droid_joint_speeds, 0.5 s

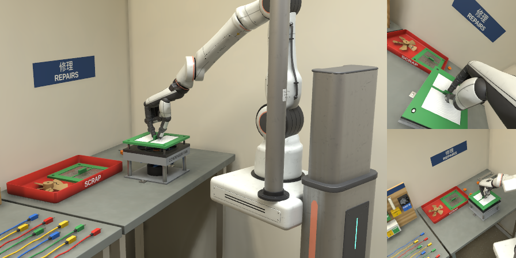R joints -8 -4 132 29 17 -45, 551 121 161, 6 2 -100, 94 34 6, 0, tips 22 55 176, 23 81 178, 9 64 89, -15 61 80, -31 60 72. Torso joints 539. Base. Camera -953 1188 605, 75 -62 -23, -64 -77 0

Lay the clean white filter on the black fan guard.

[0.00, 0.05, 0.03, 0.19, -0.07, -0.16, 1.00, 0.002, 0.000, 0.001, 0.000, 0.000, 0.000, 0.000, 0.000, 0.000, 0.000, 0.000, 0.000, 0.000, 0.000, 0.000, 0.000, 0.000, 0.000, 0.000]
